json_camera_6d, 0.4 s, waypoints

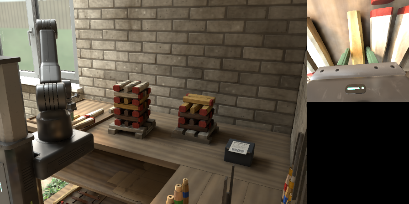R -534 119 1660, -1 96 29, 90 13 -42, 47. Base. Camera 625, 1 -96 -29
{"arm": {"position": [-0.534, 0.119, 1.660], "rotation": [0.441, -0.253, 0.861, 0.897, 0.133, -0.421], "gripper": 0.047}, "base": [0.000, 0.000, 0.000]}

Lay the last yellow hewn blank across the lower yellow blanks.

{"arm": {"position": [-0.534, 0.120, 1.660], "rotation": [0.441, -0.254, 0.861, 0.897, 0.134, -0.421], "gripper": 0.026}, "base": [0.000, 0.000, 0.000]}
